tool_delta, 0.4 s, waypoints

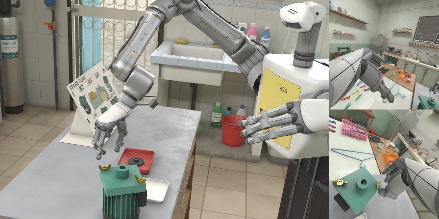R -129 591 1097, 0 100 0, -81 0 -59, 39, tips 15 30 134, 26 98 138, 7 72 135, -11 41 72. L 220 328 733, -67 62 40, 69 32 65, 104, tips 9 10 133, 25 -112 135, 7 -113 135, -11 -113 131. Base. Camera 818, 2 38 93, 100 -6 0

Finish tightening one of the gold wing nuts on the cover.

R573474501500500470503t500497500i500498497m500502500r500503500 L500500500 B500500500
